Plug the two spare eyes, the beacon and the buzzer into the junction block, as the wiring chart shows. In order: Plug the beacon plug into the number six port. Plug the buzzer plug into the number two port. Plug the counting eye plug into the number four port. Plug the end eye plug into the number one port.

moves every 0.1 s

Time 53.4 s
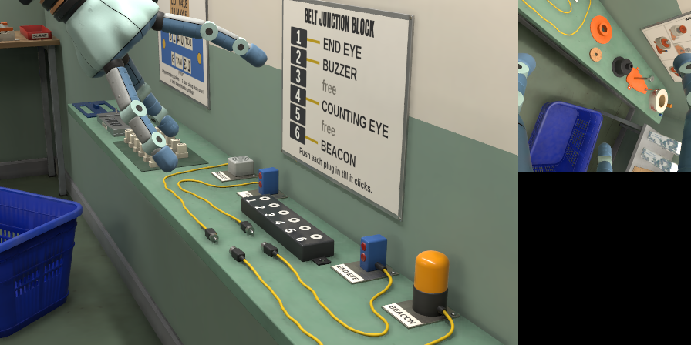C517 R487540443569572505544463418142t500418647i571541647m429541647e362467442

hold
B500501500
B501504500
B503508499
B504512499
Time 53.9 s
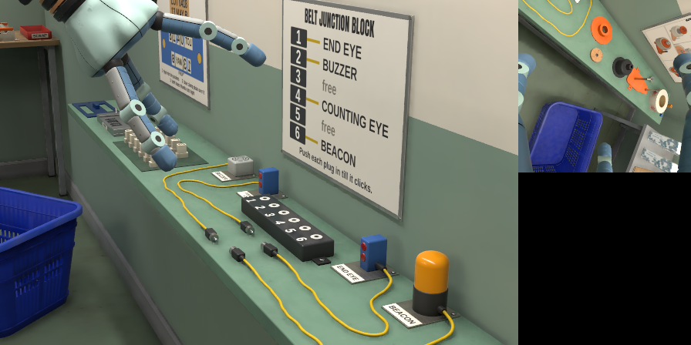C517 R487540443569572505544463418142t500418647i571541647m429541647e361467444

B505516498
B506520498
B507523498
B507526498
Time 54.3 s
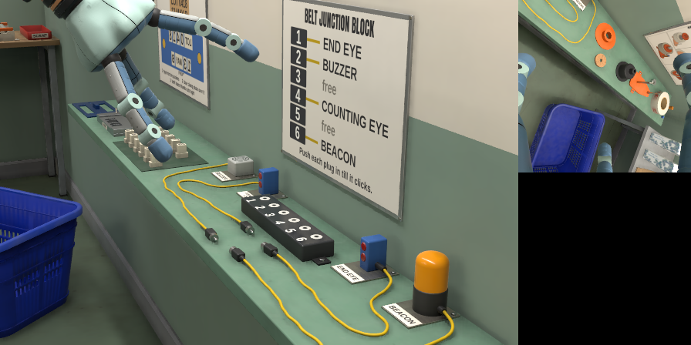C517 R485540452569572504544463418142t500418647i571541647m429541647e359467452

B508529497
B509532497
B510533497
B511535497
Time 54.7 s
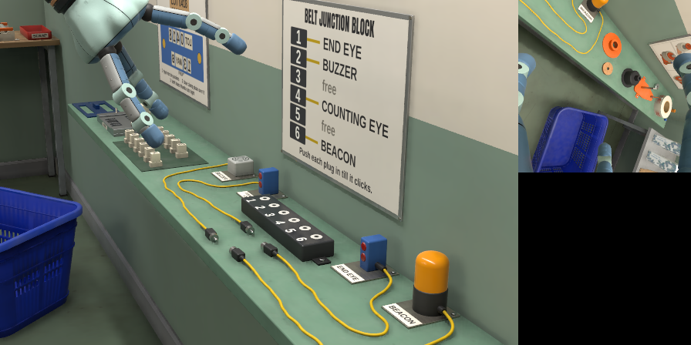C517 R481540465569572504543463417142t500418647i571541647m429541647e356467466

B511536497
B511537497
B511538496
B511538496
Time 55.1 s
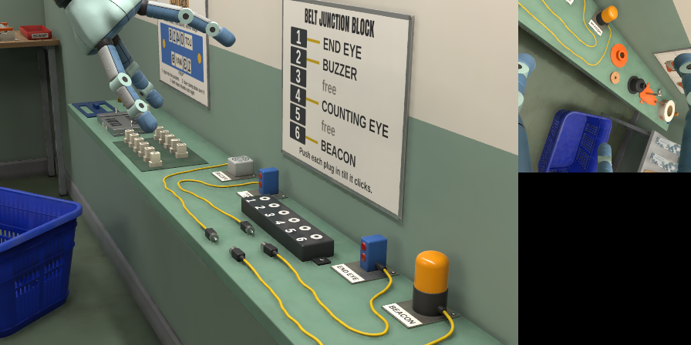C517 R478540481569572503542463417142t500418647i571541647m429541647e352467483

B511537497
B511536497
B510534497
B510533497
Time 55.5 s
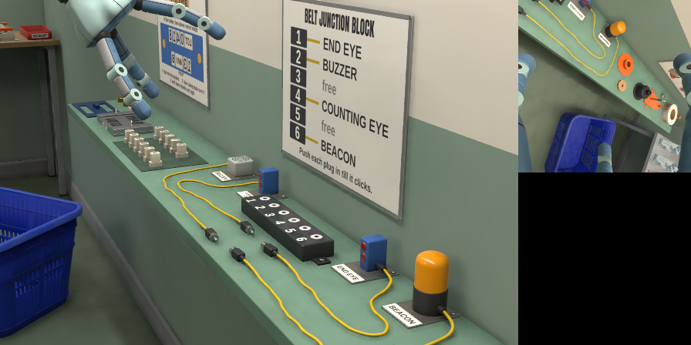C517 R474540496569572502541463417142t500418647i571541647m429541647e349467500

B509530497
B508528497
B507525498
B507522498
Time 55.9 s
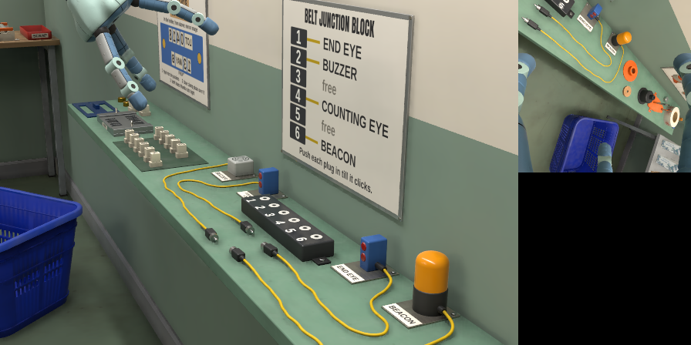C517 R471540508569572502540463416142t500418647i571541647m429541647e346467513

B506518498
B504515499
B503511499
B502507499
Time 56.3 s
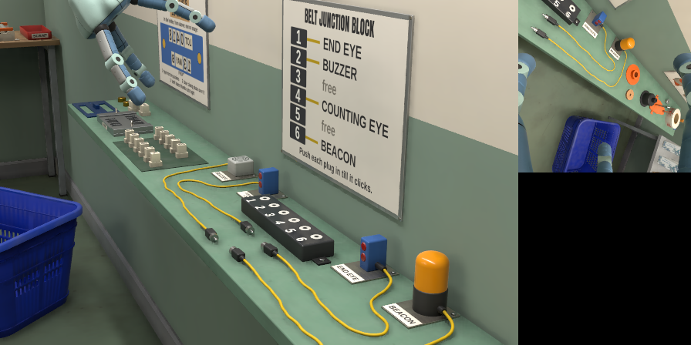C517 R470540515569572501540463416142t500418647i571541647m429541647e345467520

hold
hold
hold
hold
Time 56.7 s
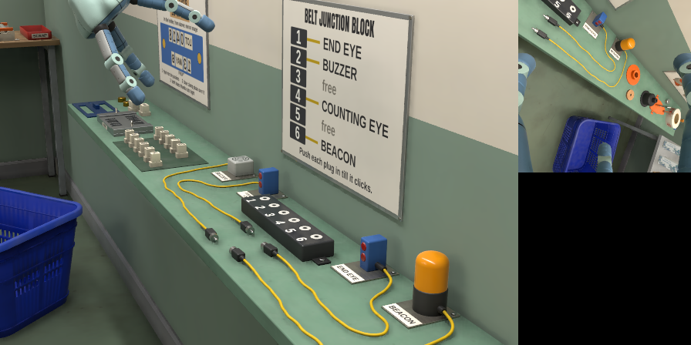C517 R470540515569572501540463416142t500418647i571541647m429541647e345467520

hold
hold
hold
R504506501502500503500t500504500i496498500m504498500
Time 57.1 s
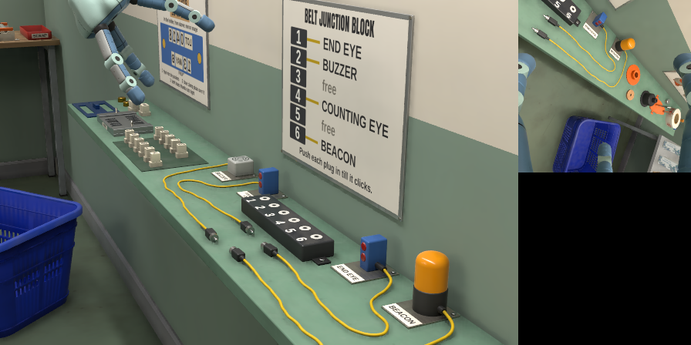C517 R470540515569572501540463416142t500418647i571541647m429541647e345467520

R508513504504500508500t500512500i490494500m510494500
R514520506506499512500i490494500m510494500
R517525507507499515500t500510499i491495499m509495499
R520530508509499518500t500506500i491495500m509495500
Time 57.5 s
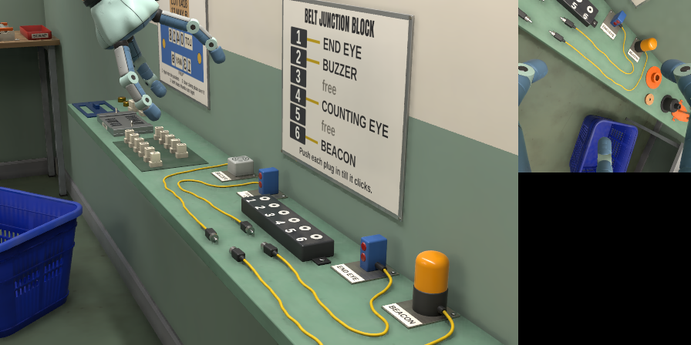C517 R475548518556583508546477414121t500431647i559534647m441534647e359467520

R522533509510498519500t500505500i490495500m510495500
R522535508511498519500t500505500i490494500m510494500
R522537508512498520500t500507500i490494500m510494500
R522536508512498519500t500508500i490494500m510494500
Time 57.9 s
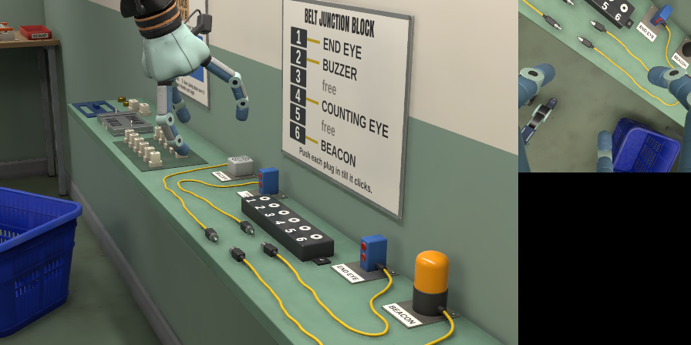C517 R484564522529593524551506414098t500438647i548527647m452527647e386473517

R522537508512498519500t500508500i490494500m510494500
R520538508512498519500t500508500i490494500m510494500
R520539508512498518500t500509500i490494500m510494500
R520540508513498518500t500509500i489494500m511494500
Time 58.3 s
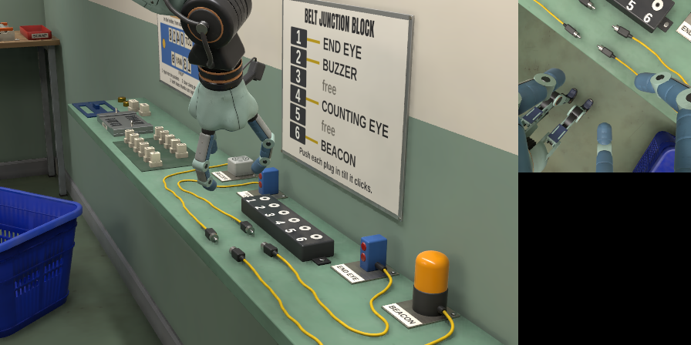C517 R492580526500591541547536420073t500449647i536521647m464521647e414490512

R519540508513498518500t500511500i489494500m511494500
R517537508512498516500t500512500i489494500m511494500
R514533507511499514500t500512500i490494500m510494500
R509526505508499510500t500512500i495497500m505497500
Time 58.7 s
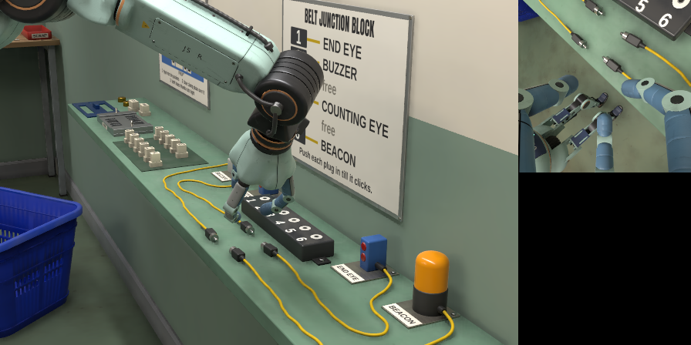C517 R499596530476579556537561430044t500463647i523513647m477513647e434516507

R507519504506499507500t500512500i496498500m504498500
R504510503504500504500t500506500i498499499m502499499
Rt500507497i488493495m512493495
Rt500505500i499499500m501499500
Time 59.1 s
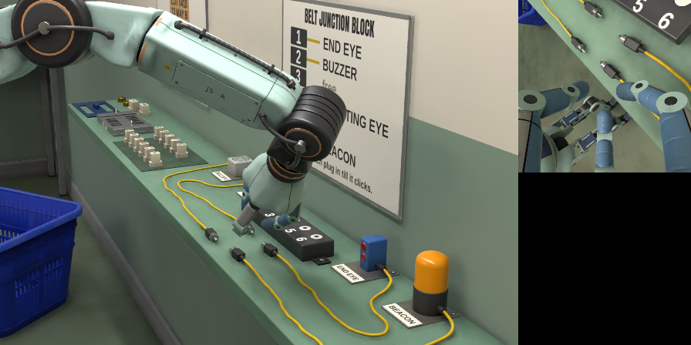C517 R501601531470574560533567434032t500473647i519511646m481511646e439526506

Rt500508498i492495497m508495497
R500501501t500514495i486492492m514492492
R498507506t500499501i504502502m496502502
R495514512i509505504m491505504
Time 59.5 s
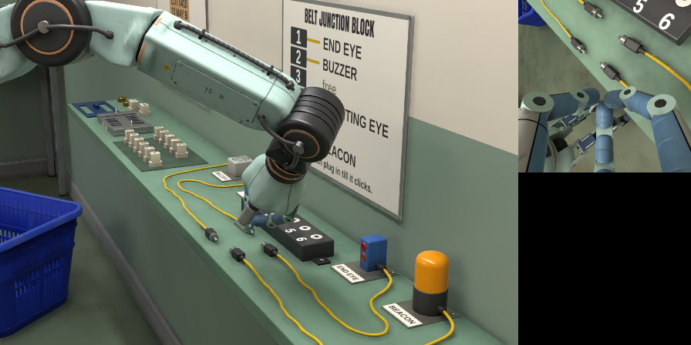C517 R501602532470574560533567434005t500486643i507504641m493504641e439526506

R494518515
R494520516
R493521517
R493521517
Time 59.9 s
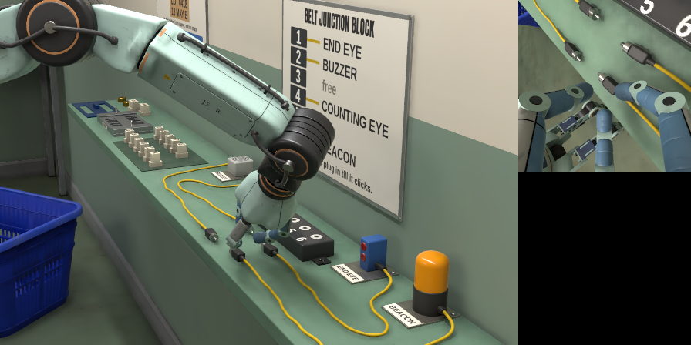C517 R498611540470574560533567434027t500478647i518510647m482510647e439526510

R495518513
R497514508
R498510504
R499507502
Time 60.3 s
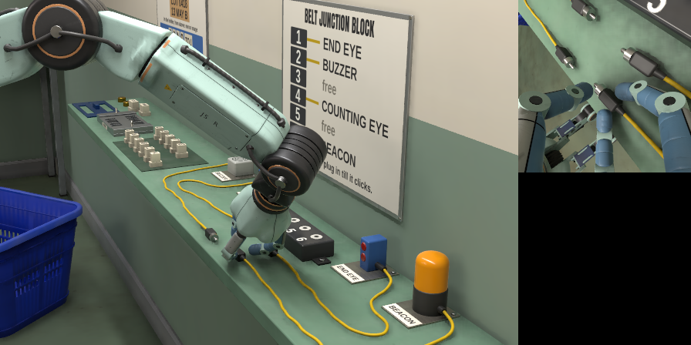C517 R496617544470574560533567434027t500478647i519511647m481511647e440528512

hold
R500501500
R500500500
hold
R500500500t500505500i496498500m504498500
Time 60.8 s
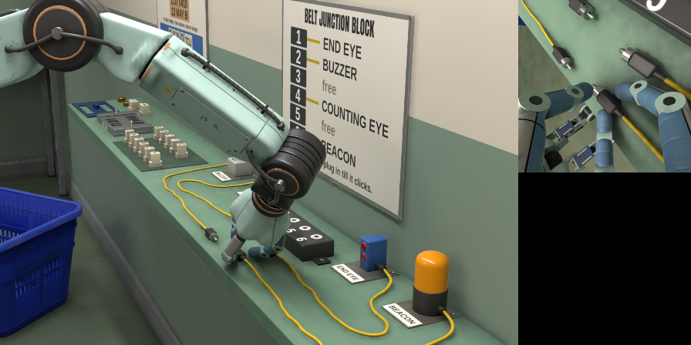C517 R496619544470574560533567434027t500478647i519511647m481511647e440529512

R500502500
R500504500t500505500i495498500m505497500
R500505500t500505500i495497500m505497500
R500504500t500505500i496498500m505498500
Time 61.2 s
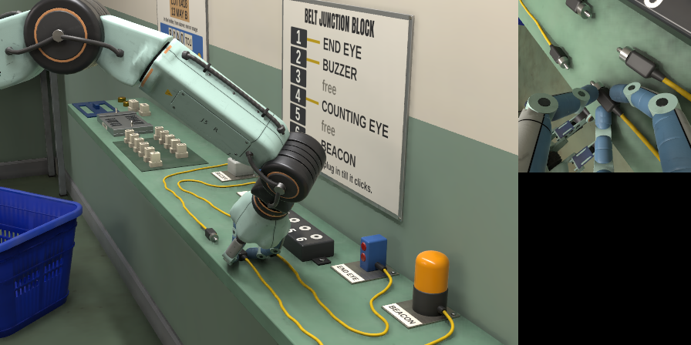C517 R496620544470574560533567434014t500485647i514506647m486506647e440529512

R500504500t500505500i500502500m500502500
Rt500502500i498501500m502501500
R500503501499500500500t500505497i492499497m508499497
Rt500509495i487495494m514495494
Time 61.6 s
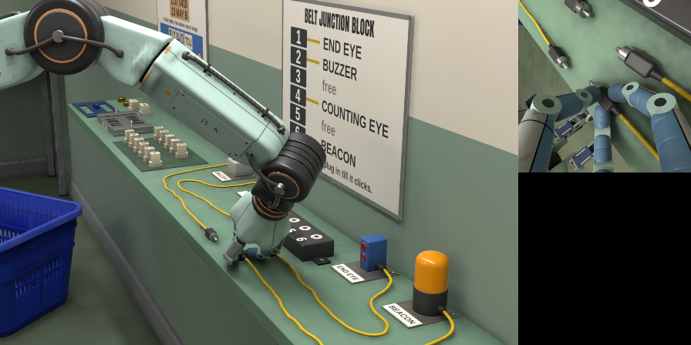C517 R496620544470574560533567433013t500486647i514505646m486505647e441530512

Rt500512493i483493491m517493491
R500501500m517494491
R500495500
R500490500t500509495
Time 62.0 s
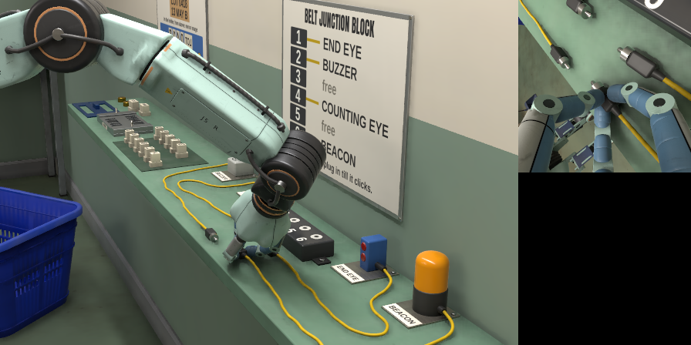C517 R496619544470575560533567433008t500491644i513505646m487505646e440529512

R500492500t500506498i483494491m517494491
R500497500
hold
Rt500505497i482494490m518494490
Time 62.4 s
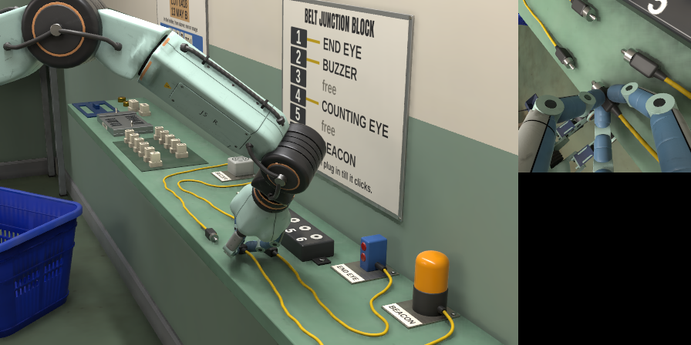C517 R496617544470575560533566433008t500492645i513505646m487505646e440527512

R500499500500499499500t500507496i479493488m521492488
R502495501500497496500t500513492i472488480m529488480
R505491501499494492500t500514492i471488479m530488479
R508491501498490487500
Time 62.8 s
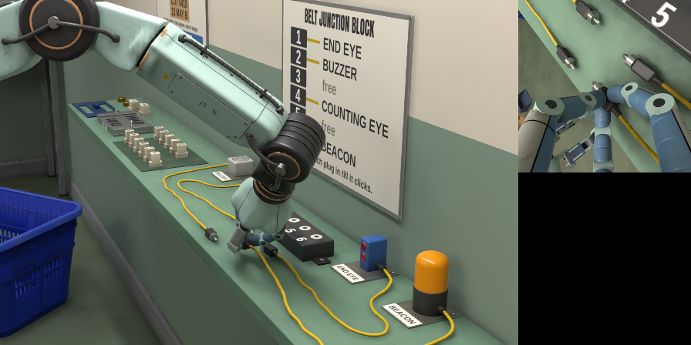C517 R498615544473578557543562435006t500493644i512505646m488504646e439525513

R510493502498486482500i470488478m530488478
R512493503498483477500t500512493
R514492503497481475500m530489478
R515492502496480474500i470489478
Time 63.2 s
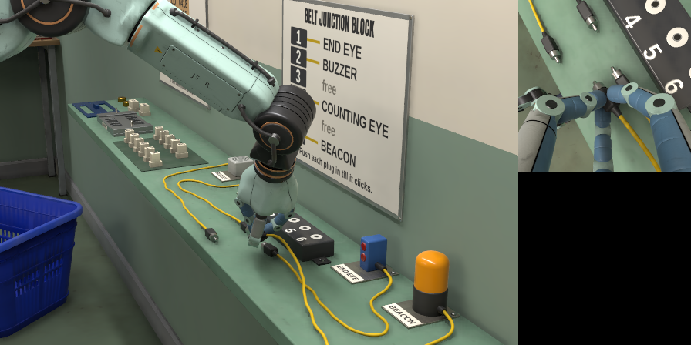C517 R504612545488587548577539450006t500493644i512505646m488505646e435518516

R515492503496480474500
R515491503496480474500
R515491503495479474500
R514491503494479474500t500511494i469489478m531490478
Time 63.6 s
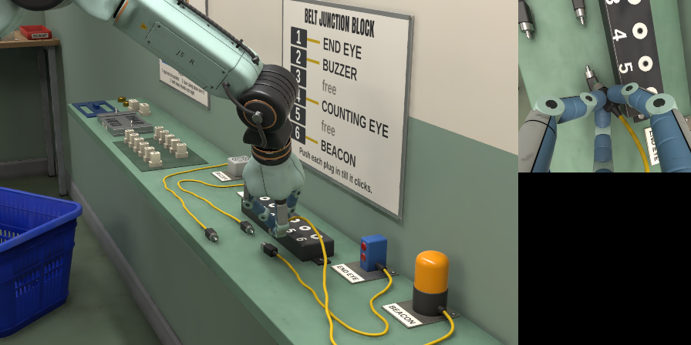C517 R510609546507590543596506473006t500493644i512505646m488505646e431510519

R515491503494479474500
R515491503493480475500
R515492503491480476500
R515495504489479476500
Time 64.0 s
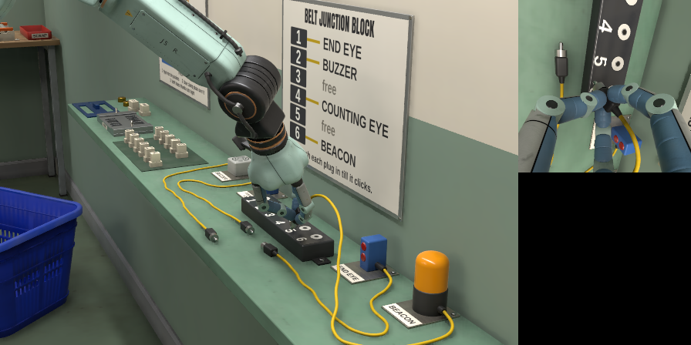C517 R519605547531587537592463510006t500493644i512505646m488505646e426504521

R515498505489480477500t500510494i469490478m531490478
R514499505489482480500
R512500504490485484500
R509500503492489488500t500509495m531491478
